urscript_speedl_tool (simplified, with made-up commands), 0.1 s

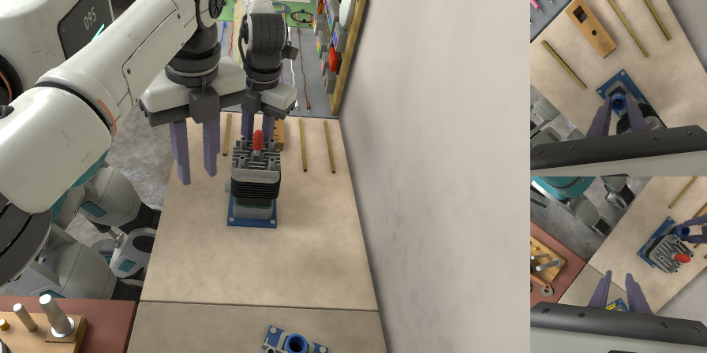R -68 426 433, 0 100 0, 86 0 51, 31. L 26 559 642, 0 100 0, 87 0 -50, 30. Base. Camera 644, 6 70 71, 100 -8 0

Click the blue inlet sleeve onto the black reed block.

right: speedl(in_tool([0.000, 0.000, 0.000, 0.00, 0.00, 0.00]), a=5)
right: rq_move(193)
left: speedl(in_tool([0.000, 0.000, 0.000, 0.00, 0.00, 0.00]), a=5)
left: rq_move(219)
set_base([0.000, 0.000, 0.00])
